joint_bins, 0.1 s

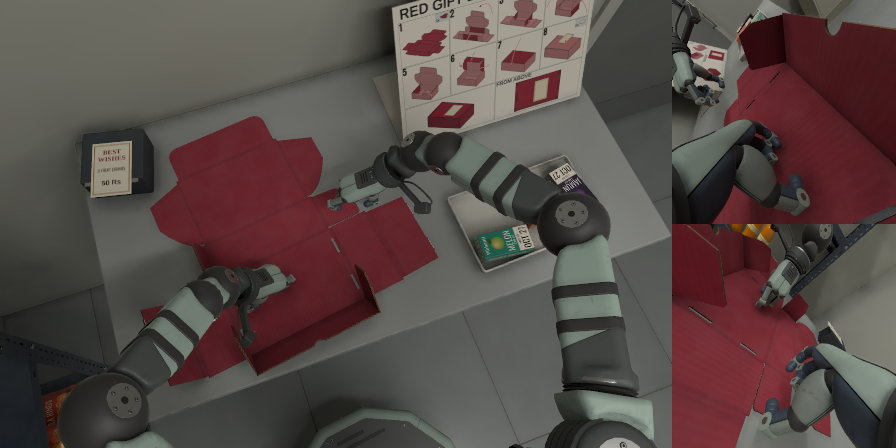R joints 90 35 65 63 30 -38 -118, 589 -170 45, 2 10 -100, 26 96 10, 27, tips 13 12 91, 13 67 91, 5 37 62, -9 34 55. L joints 104 13 38 85 13 -18 -87, 505 49 4, -3 16 -99, -19 97 17, 27, tips 13 -12 91, 13 -66 90, 5 -37 63, -9 -34 55. Torso joints 784. Base. Camera 239 54 1038, 31 -17 -93, -44 -90 2

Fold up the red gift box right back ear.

119 116 122 103 120 114 127 86 128 128 128 128 128 128 128 128 128 128 128 128 128 128 128 128 128 128 128 109 128 128 128 128 128 128 128 128 128 128 128 128 129 128 128 128
